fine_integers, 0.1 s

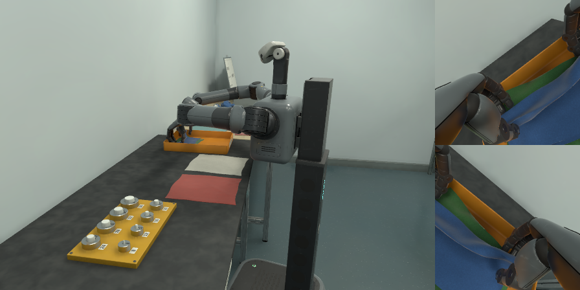R 671 -321 45, -17 1 -98, 93 33 -16, 28, tips 16 25 123, 25 69 125, 6 69 125, -15 69 121. L 621 -141 48, -13 -11 -99, -97 -20 15, 28, tips 17 -24 124, 26 -69 125, 6 -69 125, -15 -69 121. Base. Camera -244 1351 523, 37 -88 -28, -92 -39 2
67135,-32149,4483,-17315,-24371,1405,2777,1639,2465,12331,2549,6878,12504,560,6905,12488,-1458,6925,12053,62067,-14063,4779,23067,-18737,-509,2831,1686,-2445,12355,2554,-6920,12477,560,-6930,12470,-1458,-6935,12108,0,0,0

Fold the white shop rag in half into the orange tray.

67336,-32025,5987,-17383,-24505,1023,2761,1647,2476,12333,2539,6871,12505,560,6899,12491,-1487,6931,12051,62256,-13945,6305,23186,-18850,-292,2832,1713,-2422,12372,2568,-7003,12531,560,-6950,12477,-1496,-6950,12129,3,0,-2
